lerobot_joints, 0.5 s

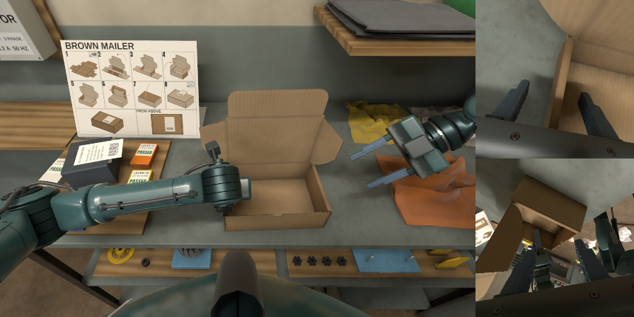R joints 44 69 -44 97 121 -78 67, 428 -266 154, -3 74 -67, -76 -45 -47, 56. L joints 55 21 -81 111 25 -95 84, 450 32 43, 54 3 -84, 5 -100 0, 70. Torso joints 405. Base. Head 0 46. Camera 110 0 514, 70 0 -72, 0 -100 0
{"right_j1.pos": 43.6, "right_j2.pos": 68.6, "right_j3.pos": -43.8, "right_j4.pos": 97.0, "right_j5.pos": 121.0, "right_j6.pos": -78.3, "right_j7.pos": 66.5, "right_grip.pos": 51, "left_j1.pos": 54.8, "left_j2.pos": 21.1, "left_j3.pos": -80.7, "left_j4.pos": 110.7, "left_j5.pos": 24.9, "left_j6.pos": -94.7, "left_j7.pos": 84.2, "left_grip.pos": 64, "t1.pos": 405.1, "forward.pos": 0.0, "left.pos": 0.0, "turn_left.pos": 0.0, "pan.pos": 0.0, "tilt.pos": 45.8}

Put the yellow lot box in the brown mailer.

{"right_j1.pos": 43.7, "right_j2.pos": 68.6, "right_j3.pos": -43.7, "right_j4.pos": 97.0, "right_j5.pos": 121.0, "right_j6.pos": -78.4, "right_j7.pos": 66.6, "right_grip.pos": 51, "left_j1.pos": 59.1, "left_j2.pos": 31.3, "left_j3.pos": -70.2, "left_j4.pos": 123.5, "left_j5.pos": 41.6, "left_j6.pos": -102.5, "left_j7.pos": 79.0, "left_grip.pos": 64, "t1.pos": 404.5, "forward.pos": 0.0, "left.pos": 0.0, "turn_left.pos": 0.0, "pan.pos": 0.1, "tilt.pos": 45.7}
